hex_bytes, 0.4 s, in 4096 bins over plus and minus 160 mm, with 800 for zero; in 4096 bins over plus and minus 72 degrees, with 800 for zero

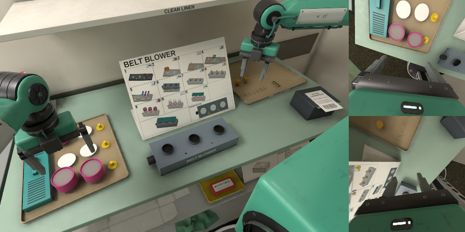R 266 421 629, 0 100 -1, 87 0 -49, 56. L -287 423 289, 0 100 0, 85 0 52, 110. Base. Camera 610, -3 70 71, 100 4 0

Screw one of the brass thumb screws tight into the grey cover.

CC0707B1C7FC7FC9FE7CD8008057FE800800800000800800800
